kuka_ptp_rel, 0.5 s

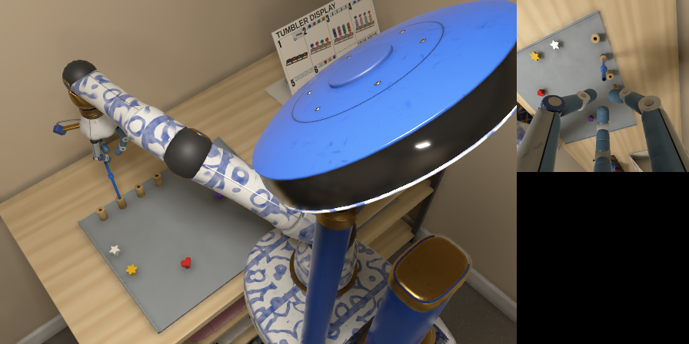R joints -43 54 -49 52 37 87 59, 608 232 1095, 0 -1 -100, 61 -79 0, 19, tips 0 -18 147, 15 9 146, -15 9 147. Torso joints 593. Base. Camera -294 468 2084, 48 -38 -79, -64 -77 -2

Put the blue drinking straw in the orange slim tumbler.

PTP_REL {A1 0.73, A2 2.21, A3 0.94, A4 -3.40, A5 0.64, A6 0.59, A7 1.87}
GRIP(19.9)
